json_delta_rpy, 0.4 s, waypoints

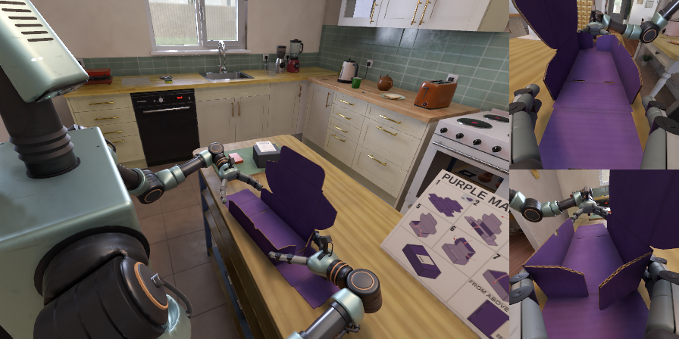R 529 -98 896, 5 96 -26, 100 -6 -6, 126, tips 0 -92 136, 12 76 145, -12 75 145. L 530 204 892, -3 -94 -35, -100 3 0, 126, tips 0 79 143, 12 -83 142, -12 -84 141. Base. Camera 114 -441 1473, 50 69 -52, 82 -58 3

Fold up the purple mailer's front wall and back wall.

{"right": {"position": {"x": 0.0, "y": 0.1, "z": -0.2}, "rotation": {"roll": 0.1, "pitch": 0.1, "yaw": 0.0}, "thumb": {"thumb_x": 0.0, "thumb_y": 2.3, "thumb_z": 1.6}, "index": {"index_x": 0.0, "index_y": -2.3, "index_z": 0.9}, "middle": {"middle_x": 0.0, "middle_y": -3.0, "middle_z": 0.4}}, "left": {"position": {"x": 0.8, "y": -3.3, "z": -0.1}, "thumb": {"thumb_x": 0.0, "thumb_y": 16.6, "thumb_z": -11.4}, "index": {"index_x": 0.0, "index_y": -10.9, "index_z": -8.8}, "middle": {"middle_x": 0.0, "middle_y": -10.4, "middle_z": -7.7}}}
